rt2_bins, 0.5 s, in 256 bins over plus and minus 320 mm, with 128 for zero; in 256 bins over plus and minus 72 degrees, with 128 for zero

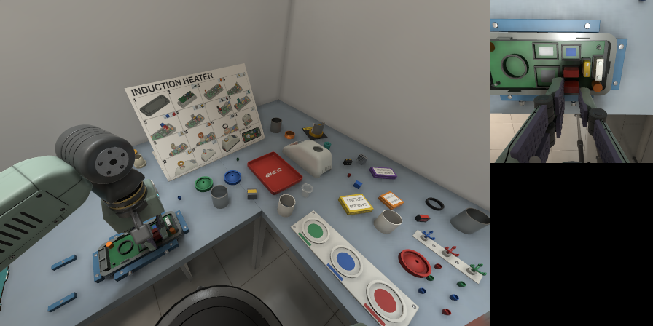R 485 104 56, 0 0 -100, 26 -96 0, 17. Base. Camera 234 -27 467, 69 -24 -68, -32 -95 0

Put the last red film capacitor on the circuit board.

0 128 128 125 128 128 128 226 128 128 128
